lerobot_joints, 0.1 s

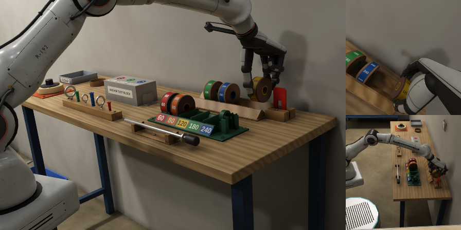R joints 30 43 63 -1 44 -28, 781 -365 92, 1 0 -100, 94 -34 1, 72, tips 21 20 176, 34 114 178, 9 114 177, -14 57 85, -30 57 77. Torso joints 465. Base. Camera -441 -742 417, 83 48 -30, 47 -88 -9
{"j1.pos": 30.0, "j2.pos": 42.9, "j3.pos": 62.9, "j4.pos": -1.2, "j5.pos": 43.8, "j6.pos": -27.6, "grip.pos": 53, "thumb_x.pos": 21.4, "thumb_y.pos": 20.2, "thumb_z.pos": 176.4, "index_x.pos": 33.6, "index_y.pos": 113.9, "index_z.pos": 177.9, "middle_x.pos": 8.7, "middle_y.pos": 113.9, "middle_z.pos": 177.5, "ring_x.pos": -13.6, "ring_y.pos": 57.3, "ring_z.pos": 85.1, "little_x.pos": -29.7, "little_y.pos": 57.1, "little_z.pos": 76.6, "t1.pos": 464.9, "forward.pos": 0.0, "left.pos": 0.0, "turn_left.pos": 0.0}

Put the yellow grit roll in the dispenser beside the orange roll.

{"j1.pos": 29.2, "j2.pos": 37.8, "j3.pos": 65.3, "j4.pos": -4.0, "j5.pos": 47.1, "j6.pos": -26.4, "grip.pos": 42, "thumb_x.pos": 23.3, "thumb_y.pos": 49.5, "thumb_z.pos": 171.3, "index_x.pos": 32.6, "index_y.pos": 97.7, "index_z.pos": 175.9, "middle_x.pos": 8.7, "middle_y.pos": 100.0, "middle_z.pos": 174.4, "ring_x.pos": -14.5, "ring_y.pos": 58.0, "ring_z.pos": 82.2, "little_x.pos": -29.4, "little_y.pos": 57.8, "little_z.pos": 74.4, "t1.pos": 464.9, "forward.pos": 0.1, "left.pos": 0.1, "turn_left.pos": 0.0}
